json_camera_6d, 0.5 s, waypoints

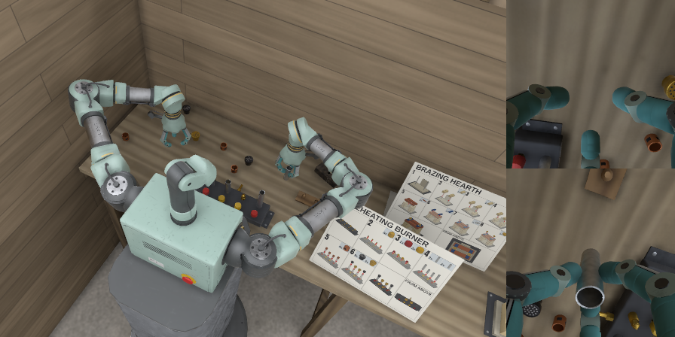R 135 8 1532, -10 58 81, -57 63 -52, 17, tips 0 -17 146, 15 8 146, -14 7 146. L -309 -113 1576, -10 58 81, -26 -80 54, 44, tips 0 30 146, 26 -15 146, -26 -15 147. Base. Camera 2232, 10 -58 -81
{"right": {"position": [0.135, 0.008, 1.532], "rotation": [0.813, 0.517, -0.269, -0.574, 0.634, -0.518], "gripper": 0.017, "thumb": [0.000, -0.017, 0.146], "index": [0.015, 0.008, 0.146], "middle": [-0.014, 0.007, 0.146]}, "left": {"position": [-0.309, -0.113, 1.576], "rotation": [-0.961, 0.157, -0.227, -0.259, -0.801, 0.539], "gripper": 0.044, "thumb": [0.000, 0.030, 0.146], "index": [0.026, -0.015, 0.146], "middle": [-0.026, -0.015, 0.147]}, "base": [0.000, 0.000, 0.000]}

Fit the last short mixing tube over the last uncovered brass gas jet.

{"right": {"position": [-0.020, 0.053, 1.497], "rotation": [0.813, 0.518, -0.266, -0.574, 0.632, -0.521], "gripper": 0.002, "thumb": [0.000, -0.011, 0.143], "index": [0.005, 0.003, 0.142], "middle": [-0.006, 0.003, 0.142]}, "left": {"position": [-0.309, -0.113, 1.576], "rotation": [-0.961, 0.157, -0.227, -0.259, -0.801, 0.539], "gripper": 0.044, "thumb": [0.000, 0.030, 0.146], "index": [0.026, -0.014, 0.146], "middle": [-0.025, -0.015, 0.147]}, "base": [0.000, 0.000, 0.000]}
